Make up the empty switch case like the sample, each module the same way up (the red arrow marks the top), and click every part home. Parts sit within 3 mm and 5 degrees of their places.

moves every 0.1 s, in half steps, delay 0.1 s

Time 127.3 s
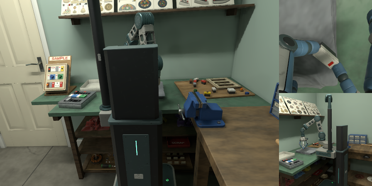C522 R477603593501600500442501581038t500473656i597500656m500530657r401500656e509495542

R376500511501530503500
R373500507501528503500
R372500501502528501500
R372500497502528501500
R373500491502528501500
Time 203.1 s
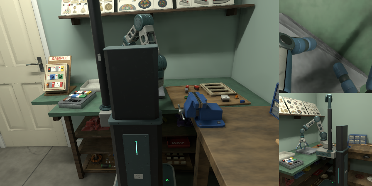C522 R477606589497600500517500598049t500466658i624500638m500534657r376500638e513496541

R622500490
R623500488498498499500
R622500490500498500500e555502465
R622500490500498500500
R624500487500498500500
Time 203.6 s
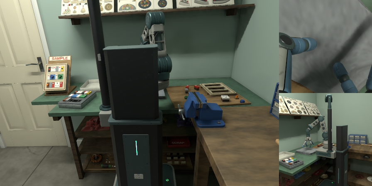C522 R507606587496600500515500599049t500466658i624500638m500534657r376500638e526495532

R620500489500498500500
R621500487500498500500
R624500487
R623500484500500500500
R620500482502498501500
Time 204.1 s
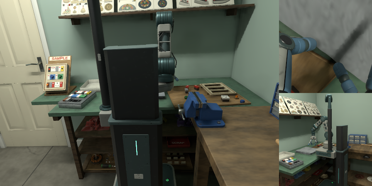C522 R541606583495600500513500599049t500466658i624500638m500534657r376500638e538496527

R620500477
R621500476500498500500
R616506475
R611514477500498500500e555524497
R585526482
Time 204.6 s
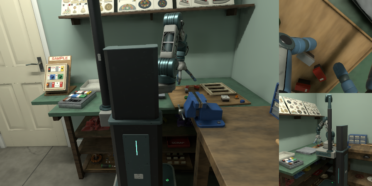C522 R577607577493600501511500599049t500466658i624500638m500534657r376500638e554501525

R546542490
R514542499
R502524501
R500508500
hold
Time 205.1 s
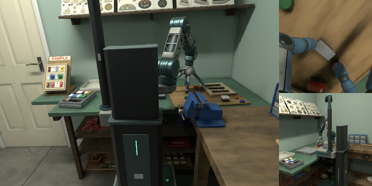C522 R586615575493600501510500599049t500466658i624500638m500534657r376500638e559504528

hold
hold
hold
R497516501
R497530501
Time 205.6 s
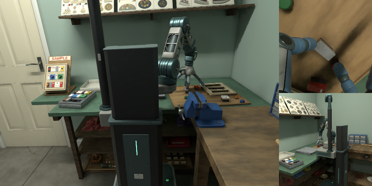C522 R586616575494600501510500599049t500466658i624500638m500534657r376500638e559505528

R498530499
R500520500502500501500
R500510500
R500504500
hold
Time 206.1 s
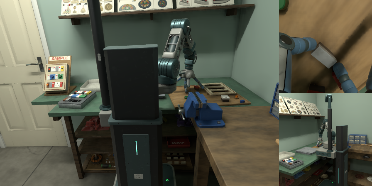C522 R586621575493600501510499599049t500466658i624500638m500534657r376500638e561507530

hold
Rt500505500m500496500
hold
Rt500505500m500496500
Rt500501500m500499500
Rt500510496i498500502m500484494r503500503
Rt500519490i495500504m500471485r505500505
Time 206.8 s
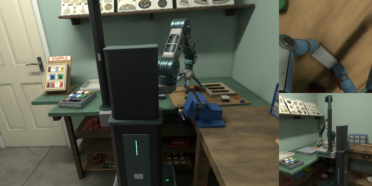C522 R586621575493600501510499599041t500471658i624500638m500531657r377500639e561507530

Rt500523488i493500506m500466481r507500506
Rt500521490i493500506m500467482r507500505
Rt500522489i493500505m500464479r507500505
Rt500523488i493500505m500463478r507500505
Ri493500505r507500505
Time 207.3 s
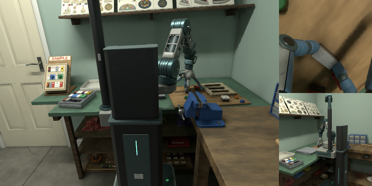C522 R586621575493600501510499599039t500473656i614500646m500530657r386500646e561507530

R500498500i493500505r507500505
R500488500i493500505m500462477r507500504
R500476500i494500503r507500504
R500460500i498500501r506500503
R495446501i499500500r506500503
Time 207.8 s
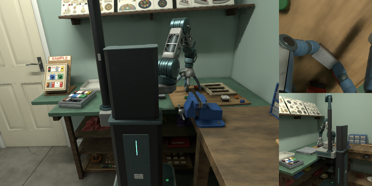C522 R586616575493600501510499599038t500473656i604500653m500530657r397500653e559505528

R473432507i496500502r505500503
R444428513
R411452522497502501500
R387484527i497500502r501500500
R376500529499502502500
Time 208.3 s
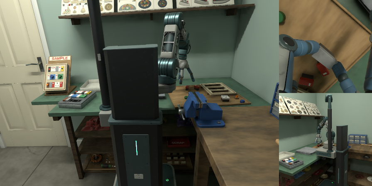C522 R568603579493600501511500599038t500473656i600500655m500530657r402500656e548497524

R374500526
R375498524500502500500i501500499
R374500521500502500500e463496508
R373500519
R375500515501502503500i498500501
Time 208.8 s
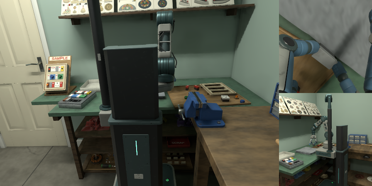C522 R533602585494600501514500599038t500473656i600500655m500530657r402500656e536495526

R374500514
R375500512499502502500
R374500510
R374500510500502500500
R372500509502502501500
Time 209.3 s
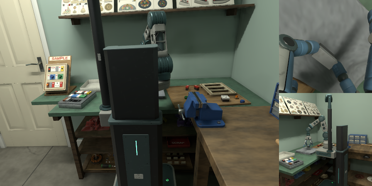C522 R499603588494600501516500599038t500473656i598500656m500530657r402500656e524495533

R373500507501502503500
R373500507
R373500507500502500500
R373500502
R373500500501502503500e432516532
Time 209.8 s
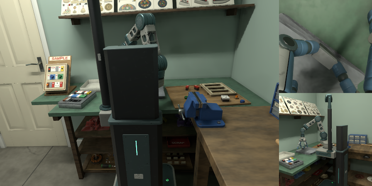C522 R467603590494600501518500598038t500473656i598500656m500530657r402500656e510496542

R374500498501502503500e429520530
R374498493t500522489m500461476e425518526
R373500491502502501500e423518520
R374500486
R375500480
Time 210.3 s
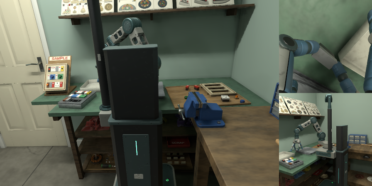C522 R429603587494600502520500598038t500473656i598500656m500530657r402500656e485502550

R376500478499502502500
R376500474
R378500470502502501500
R381500470502502501500
R389504472502502501500
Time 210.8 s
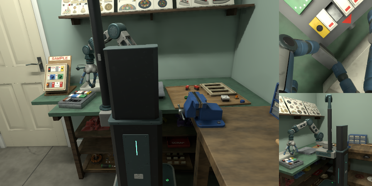C522 R399603581494600501522500598038t500473656i598500656m500530657r402500656e465507552

R421518481
R453530489
R481524496
R496512500
hold
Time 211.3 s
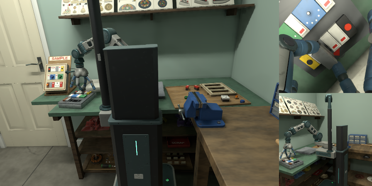C522 R383608577494600502523500597038t500473656i598500656m500530657r402500656e449514552

hold
hold
R503508499500502500500
R501518498
R501520498500502500500
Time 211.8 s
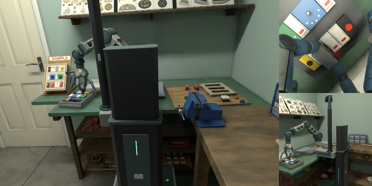C522 R383610577494600502523500597038t500473656i598500656m500530657r402500656e449514552

R501516498
R502516501
R500516500
R500520500
R500524500
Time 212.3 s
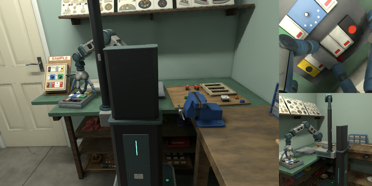C522 R383614577494600502524500597038t500473656i598500656m500530657r402500656e448516552

R500518500t500522490m500461475
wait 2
Rt500512495m500478490
Rt500500499m500501500
Rt500498500m500502500
Rt500496500m500504500
